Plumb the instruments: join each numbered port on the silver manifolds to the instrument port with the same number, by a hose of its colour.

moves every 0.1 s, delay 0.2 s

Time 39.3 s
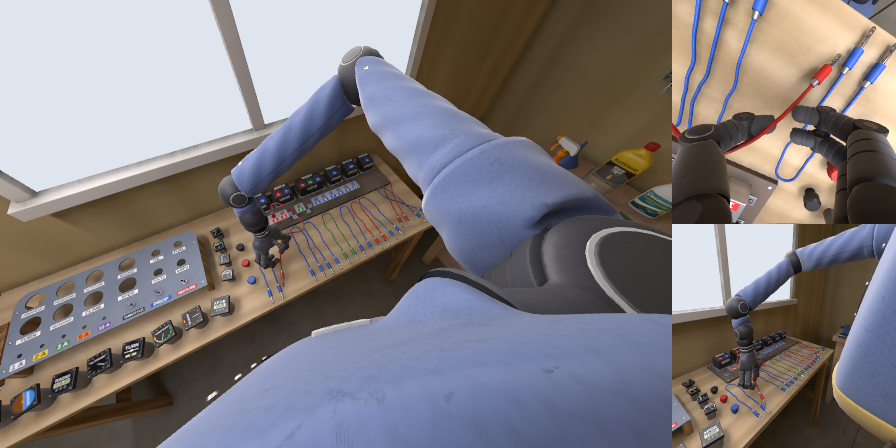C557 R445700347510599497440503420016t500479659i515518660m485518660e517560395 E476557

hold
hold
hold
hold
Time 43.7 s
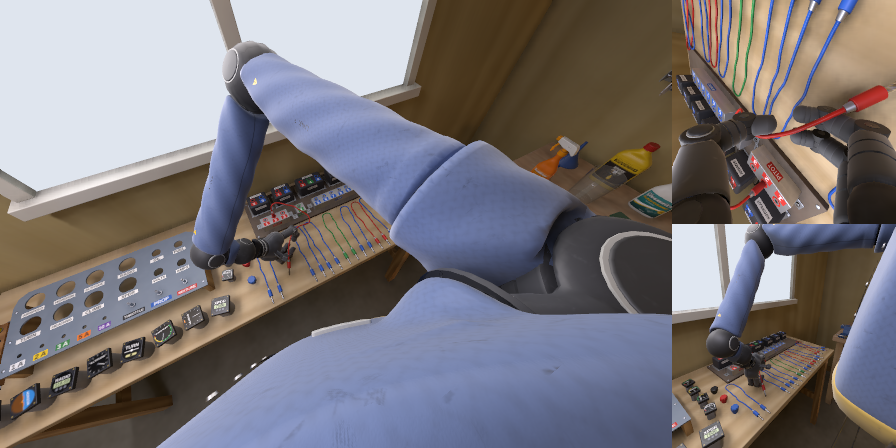C557 R458697361540576551453565441018t500479659i515520660m485520660e464549368 E476557

R499501498486512512500i500510504
R498501498486511513500t500496502
R498501497486511513500t500499500i500501500
R498500497486510513500t500500501
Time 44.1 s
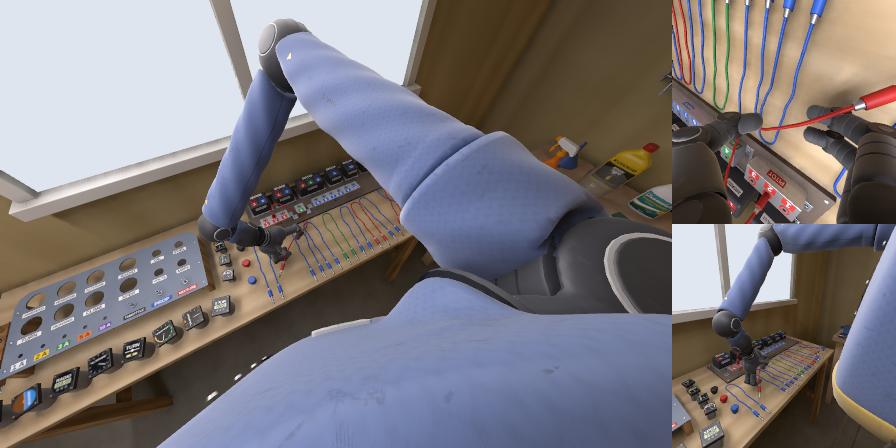C557 R458699360535588531435547440052t500462662i515537665m485537665e479545379 E476557

R498500497486510513500t500500499
R499501497487509514500t500499500e566503524
R499500496490510515500
R499500495494512515500
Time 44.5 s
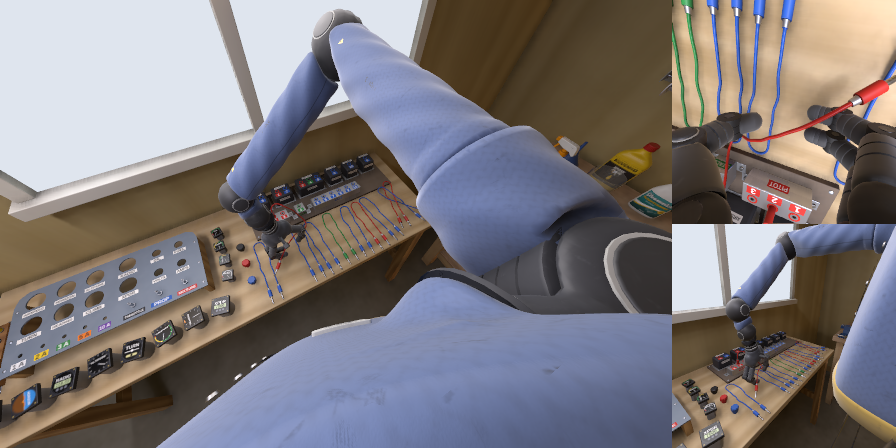C557 R457700358521597509420522444053t500461663i515537665m485537665e504544391 E476557

R500500494497513515500e564521514
R500500494499513516500e563524510
R501501494500513516500
R499499495501513515500
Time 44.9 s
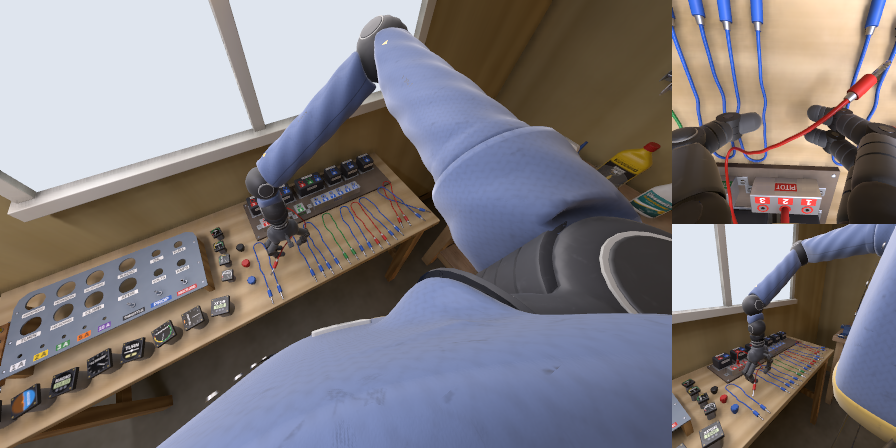C557 R456700356500600500410500457054t500461663i515537665m485537665e528548398 E476557

R499501494501510511500
R499500496501507508500
hold
R500499498500501502500
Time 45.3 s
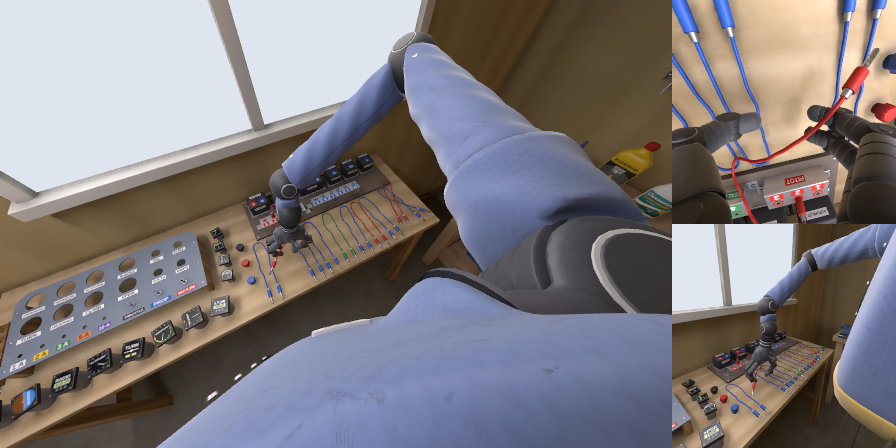C557 R455701355482598503405484472054t500461663i515537665m485537665e546555400 E476557

hold
hold
hold
hold
